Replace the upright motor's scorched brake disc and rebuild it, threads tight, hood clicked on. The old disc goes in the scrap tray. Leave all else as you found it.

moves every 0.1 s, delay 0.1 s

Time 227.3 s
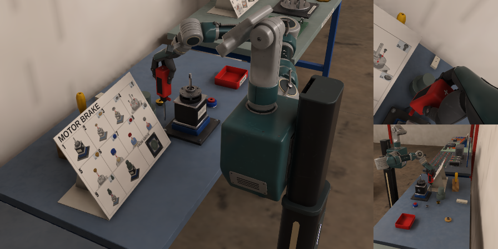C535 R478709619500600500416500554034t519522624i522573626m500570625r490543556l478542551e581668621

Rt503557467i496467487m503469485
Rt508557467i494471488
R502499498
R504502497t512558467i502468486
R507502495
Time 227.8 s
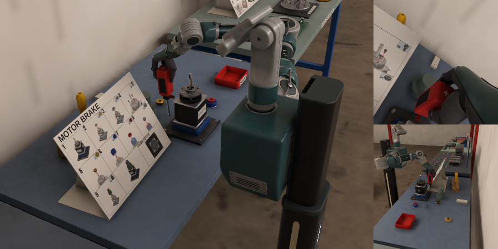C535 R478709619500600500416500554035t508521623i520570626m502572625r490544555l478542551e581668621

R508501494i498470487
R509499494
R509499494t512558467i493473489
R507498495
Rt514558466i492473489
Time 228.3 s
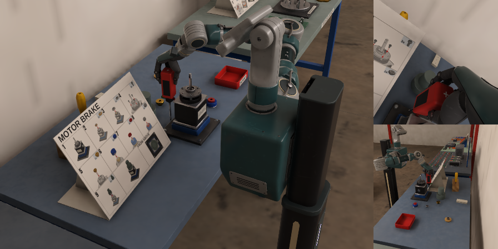C535 R481710617499600500416499554034t508521623i528568625m504572625r490543556l478542551e584670620

R501499498i497469487
R496499501
R490499504
R485498506
R487498505
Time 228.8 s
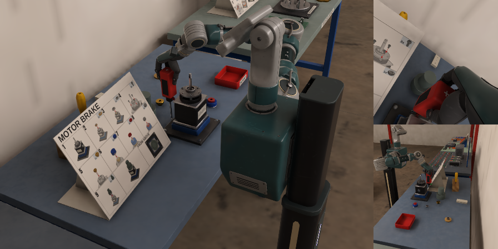C535 R480710618499600500416499554035t513520624i517570625m501570625r490543556l478542551e583670620

R493499502500500499500
Ri503467487m504472487
R501498499
hold
R501493499
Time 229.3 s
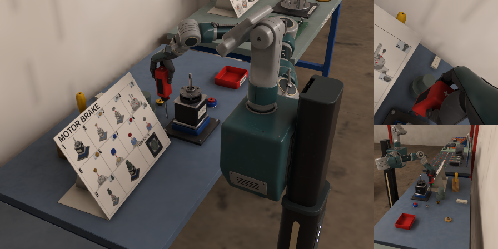C535 R476710620500600500416500554035t513520624i520570625m503570625r490543556l478542551e579668621

R501485499t508559466i499468487m502471486
R502476498e501491498
R503469498
R508462498500500501500
R514457498500500502500
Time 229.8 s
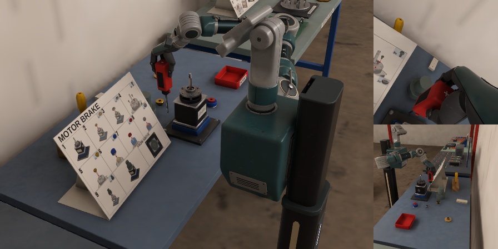C535 R477702620500600500416500554035t513520624i520570625m500570625r490543556l478542551e580666620

R519455498500500502500
R521454498500500502500
R522457498499500502500
R523462498499500502500
R522471498500500502500t507559466m505471485
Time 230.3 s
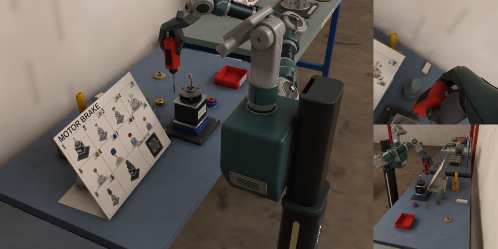C535 R486679620496600499416497554035t513520624i520570625m500570625r490543556l478542551e584664619

R519481498
R513489498500500501500
R506495498
Rt515558467i499471487m497471485
hold
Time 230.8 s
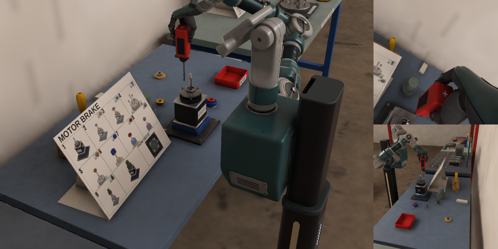C535 R494671619494600499416495554033t504521622i521568625m509571625r490544555l478542551e589665618

Rt518558467m498470485
R500499499498500500500
R499499499496499501500i503468487
R498499500494499502500
R498499500493500503500t515559466i499470487
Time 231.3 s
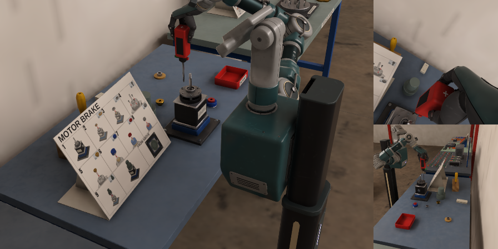C535 R493671619493600496416497554034t508520623i521569625m508571625r490543556l478542551e589665618

R499499500495500502500t518559466i493474488
hold
hold
Rt519559465m494470485
R501499498
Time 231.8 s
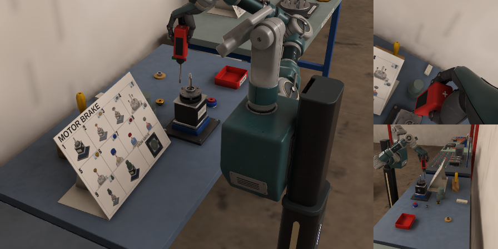C535 R493671620491599489416498554033t507520623i529566625m511571625r490543556l478542551e589666618

Rt520560464i491474488m494469484
R501499499502500498500
R501498499504500497500i493471487m497470485e500494499
R501498499504500497500t511561464i496469487m498473486
R501498499503500499500m500476488
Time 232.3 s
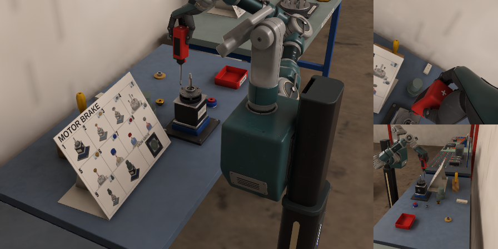C535 R493671620493599491416499554034t521519624i520570625m505567624r490543556l478542551e589665618

Rt498558466i505468487m502479489
Rt492556467i504466486
hold
Rt490555467i501464485m501478488
Rt491556467
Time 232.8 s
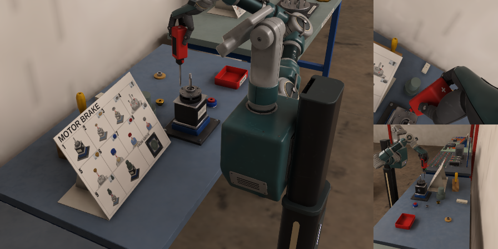C535 R493671620494600494416498554031t530523623i520572625m505566625r490543556l478542551e589665618

Rt492556466i498464485m499475486
R503498499503501501500t498558466i496467486m495472485
R505498500505501502500t507557467i495468487m496469484
R506498500505500503500
R505498500504500502500t514556468m497467484
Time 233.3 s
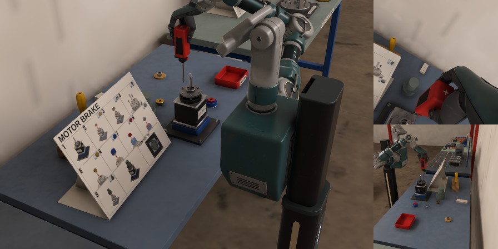C535 R494671621493600498416495554034t508522623i524570625m508573626r490543556l478542551e590665618

R503498499503500501500t519557467i489478490m494467483
Rt522558466i488480491
Rt522558466i489477490
Rt521558466i492473488
R500499499499500500500
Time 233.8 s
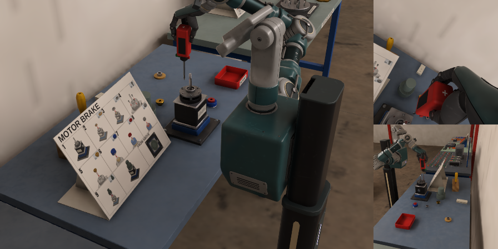C535 R495671621491600502416491554034t507521623i527568625m508572625r490543556l478542551e591667617

R498499498497500500500
R497499497494500500500t517560464i488472488m496469484
R496498496492500500500
R496498497493500500500
R498498497496500501500t517561463i487471487
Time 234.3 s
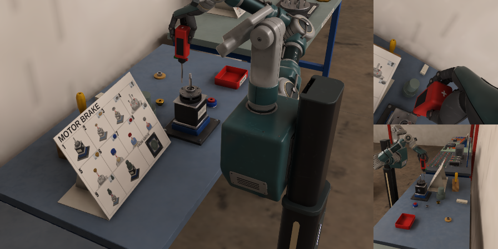C535 R494671620491599494416496554034t511519624i532566625m508570625r490543556l478542551e590666618

hold
hold
Rt511562462m499475487
R501499499
R502499501501500499500
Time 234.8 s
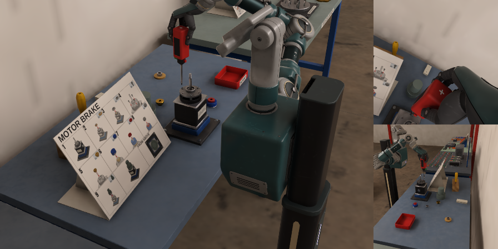C535 R493671620490599490416497554034t523518624i527569625m505565624r490543556l478542551e590666618

R503499503502500499500t503563463i493467485m502480489
R502498502
Rt500562464
hold
Rt497561464i497467486
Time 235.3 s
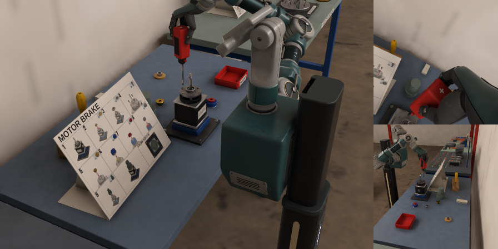C535 R494671621491599492416497554033t528519624i523570625m505564624r490543556l478542551e590666618

hold
hold
R502499499501500501500t498561464
R502499500503500503500
R503498500503500503500t499561465i497468486
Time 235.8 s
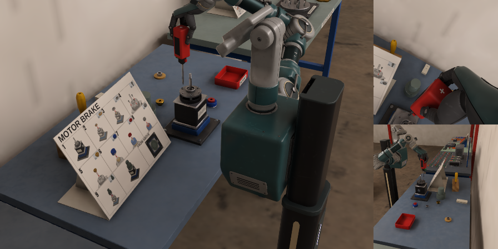C535 R494671621490599492416496554034t524519624i523570625m506566624r490543556l478542551e591667618

R502498499503500503500
R501498499t503560465m500475488
hold
hold
Rt504560466i499469487
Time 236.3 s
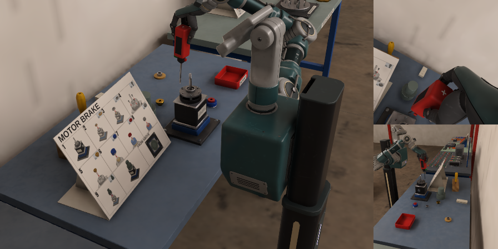C535 R494671622486599496416491554035t517519624i520569625m510569625r490543556l478542551e593669617

R501499498
R504501496
R507504495t517558467i492474488m492470485
R505506496
R501506497t522558466m492469484
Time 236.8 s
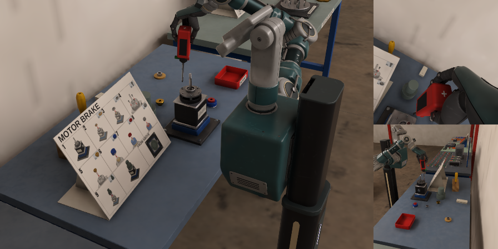C535 R496673621486599496416491554031t503521622i529565624m513571625r490544555l478542551e594670617

R499508498i493473488
R499510498
R500510498t517559465i492471487
R500510498
R499509499t518560464i492471487
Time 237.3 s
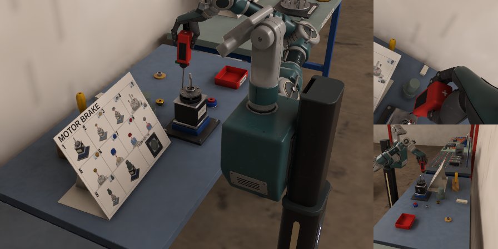C535 R496676621486599496416490554034t510520623i528567625m509571625r490543556l478542551e595672617

R499507500t511561464m499474487
Rt501560465m500479490
Rt496560466
hold
Rt494559466i502467486
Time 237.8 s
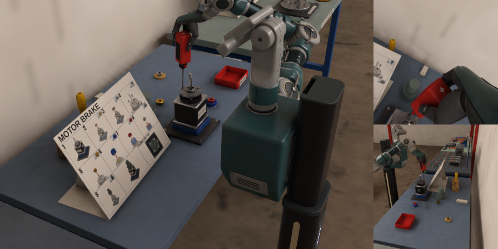C535 R496677621485599497416489554031t529521623i518570625m504564623r490543556l478542551e595672617

hold
Rt493559466
hold
Rt493558467
R500507499
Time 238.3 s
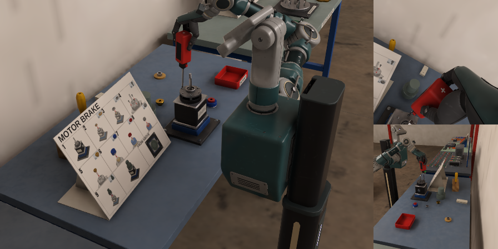C535 R496676621485599497416489554033t524520624i519571625m504567624r490543556l478542551e595672617

Rt497558467m501475488
Rm501472487
Rt508557469i500467487m498470486
hold
R500508501
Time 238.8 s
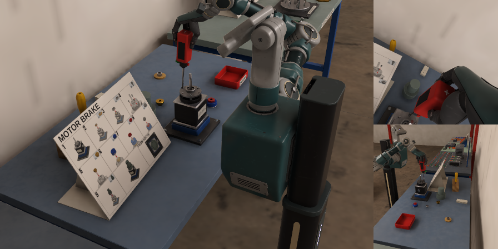C535 R496676620485599496416489554035t509521623i519570625m502571625r489543556l478542551e595672617

Rt511558468
hold
hold
hold
hold
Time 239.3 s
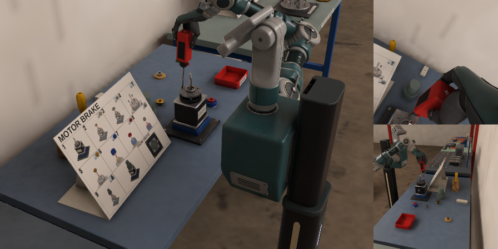C535 R496676621485599496416490554035t510521623i518570625m506571625r489543556l478542551e595672617

R500508499
hold
hold
hold
hold
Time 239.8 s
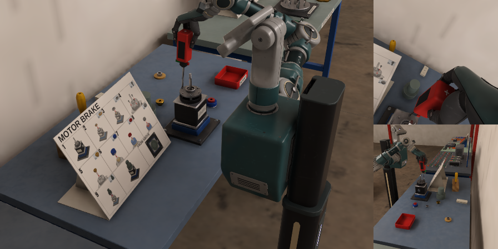C535 R496676621485599496416489554035t510521623i518570625m506571625r489543556l478542551e595672617

hold
hold
R499508500
Rt512558468i501467486m499470485
R500508500
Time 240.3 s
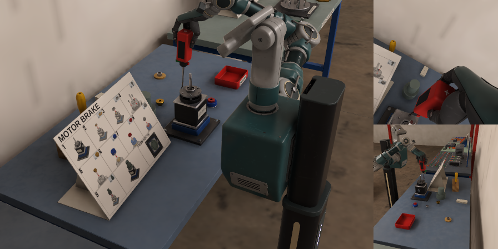C535 R496675621485599496416489554035t510521623i518570625m506571625r489543556l478542551e595672617

Ri499469487
Rt514558468i494475490m495469484
Rt515559467i494474490
Ri496472489
hold
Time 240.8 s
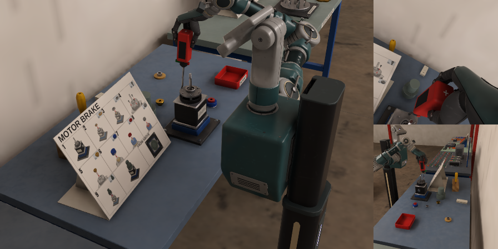C535 R496675621485599496416490554034t509520623i525568625m508571625r490543556l478542551e595672617

Rt514559467i498470488
Ri501469487m499471486
R499506499
R499502499t507560466i502468486m501475488
R499500499t503560466i503467486m504479490
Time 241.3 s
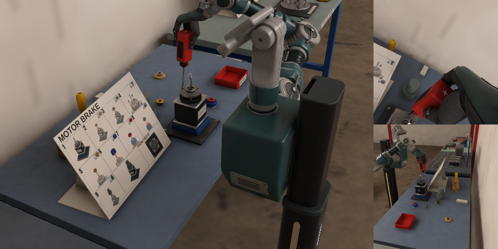C535 R496675621486599496416490554033t520519624i516569624m501566624r490543556l478542551e595672617

hold
R500500498t501560466i496472488m502478489
R500500498t504560467i494473489m499474487
R499498498
R500494498t511559467i496472488m499471485
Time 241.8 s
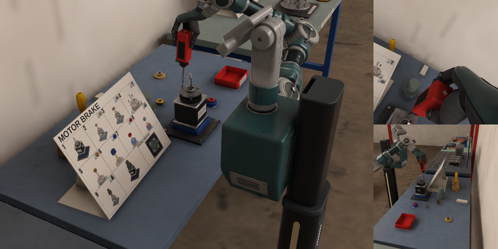C535 R496675621487599496416491554035t512520623i525569625m506570625r490543556l478542551e594671617

R500491499i497471488m495469484
R501490498t515559467i495473489
R505493499i493475490
R511496500500500499500
R518498501500500498500t514559466i496471488m500470485
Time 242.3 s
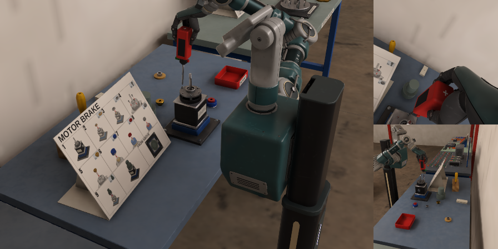C535 R496673621487599496416491554035t511520623i524569625m505571625r490543556l478542551e594670617

R523498501501500497500i493473489
R522499500501500497500
R517499499500500497500i498469487m500472486
R510499499500500498500
R504499499t504560466i501467486m502476488
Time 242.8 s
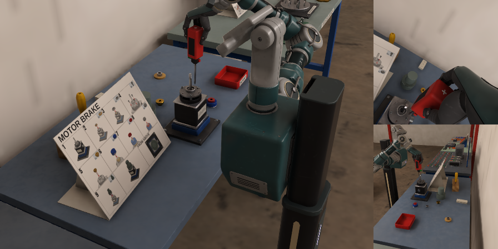C535 R506673622491600496416495554034t520519624i518570625m503567624r490543556l478542551e598674616

Rt500559466i505466485m505480490
hold
Rt498559467i497469487m500476488
R502499499t500559467m499474486
R503500500
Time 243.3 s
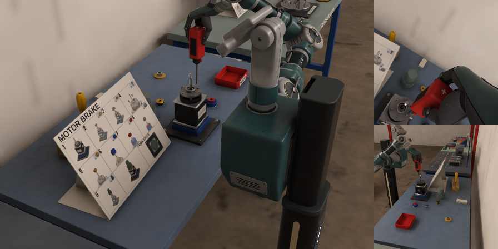C535 R507673622492600496416495554034t519520624i524570625m504569625r490543556l478542551e598674616

R503502500i495470488m505475488
R501504499t507560466i494472489m502472486
R500507499t510559467i496471488m498470485
R500509499i500468487
R500510498
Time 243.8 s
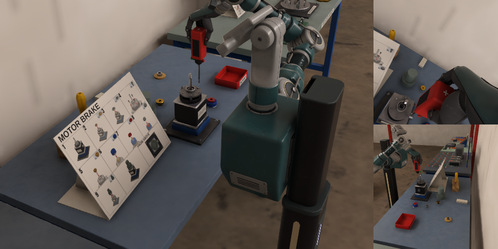C535 R508675623492600497416495554035t510520623i518570625m503571625r490543556l478542551e600676615

R499509498
R499507498t516559467i494475490m494468484
R500506498t520559466i492478490m493468483
R501504498
Rt520559465i493475489
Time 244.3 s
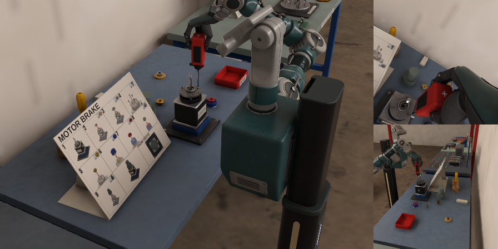C535 R507680623492600496416495554033t506520623i527566625m510571625r490543556l478542551e601678615

Rt516559465i496471488m497469484
Ri497470487m498471485
hold
Rt510561466i490475490
R500499498
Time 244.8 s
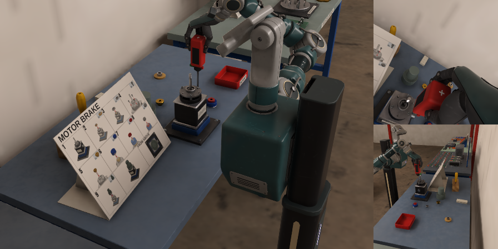C535 R508681623492600497416495554034t513518624i532566624m510569624r490543556l478542551e602679614

Rt514562464m495471485
Ri493473489
Ri493472488m497473486
R501498498m499475488
R501495498
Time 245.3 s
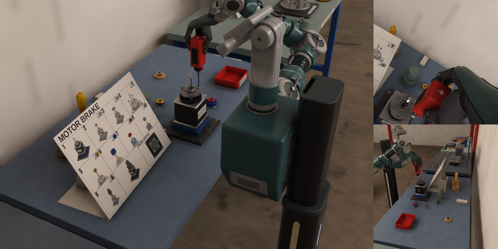C535 R507681623492600497416495554035t518518624i526568625m506567624r490543556l478542551e602679614

R501492498t503561465i500469487
R500490498
R500491498
R500493499t499560466i495471488m496476487
hold
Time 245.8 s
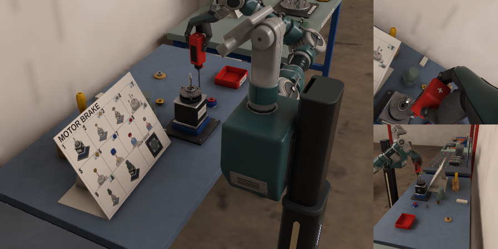C535 R507678622492600497416495554034t523518624i526569625m510567624r490543556l478542551e601677615

hold
hold
hold
R501499498
hold
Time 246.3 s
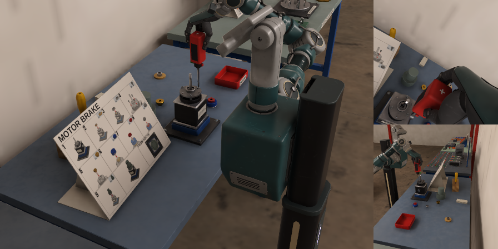C535 R507678623492600497416495554035t518519624i525569625m508569624r490543556l478542551e600677615

hold
R500498498
R500494498t504556471i496473489m497475488
R501490498t504553475i496475491m497477490
R501487498t504551477i497476491m498478490
R500486498t504550478i497477492m500480491
R500487498t504549479
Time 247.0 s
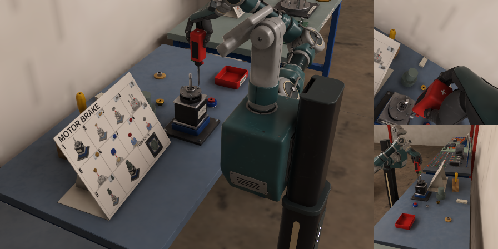C535 R508675622492600496416495554035t516519624i524569625m505569625r490543556l478542551e599676615

R501489498t504548480i497478493m500481492
R501492498t504547481
Ri498479493
hold
hold
